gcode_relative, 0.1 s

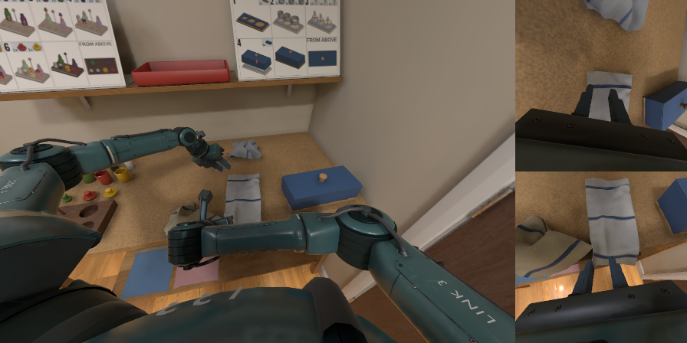R 337 213 118, 63 10 -77, 44 -86 25, 28. L 578 335 119, 41 -36 -84, 14 -88 44, 29. Base. Head 19 41. Camera 109 27 575, 71 24 -66, 32 -95 0

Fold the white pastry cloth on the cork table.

T1 G91 G1 X0.2 Y-1.2 Z9.6
T2 G91 G1 X-2.1 Y1.9 Z9.6 A0.0 B0.0 C0.0 S29.4
